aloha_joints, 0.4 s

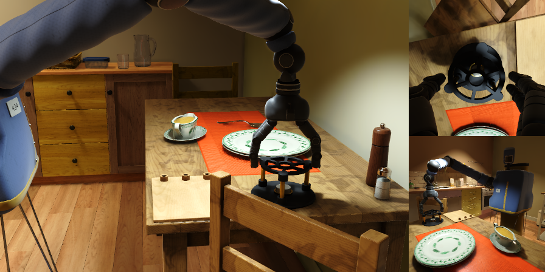R joints 121 30 -124 92 -72 25 -15, 847 -225 851, 1 0 -100, -95 30 -1, 136, tips 0 -80 177, 15 78 178, -15 78 178. Torso joints 454. Base. Camera 430 -1298 1254, 18 94 -29, 98 -18 1
[2.120, 0.529, -2.164, 1.600, -1.258, 0.440, -0.260, 0.89, 0.000, -0.080, 0.177, 0.015, 0.078, 0.178, -0.015, 0.078, 0.178, 0.454, 0.000, 0.000, 0.000]

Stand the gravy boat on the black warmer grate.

[2.170, 0.504, -2.140, 1.595, -1.300, 0.493, -0.242, 0.90, 0.000, -0.081, 0.177, 0.015, 0.079, 0.178, -0.015, 0.079, 0.178, 0.454, 0.000, 0.000, 0.000]
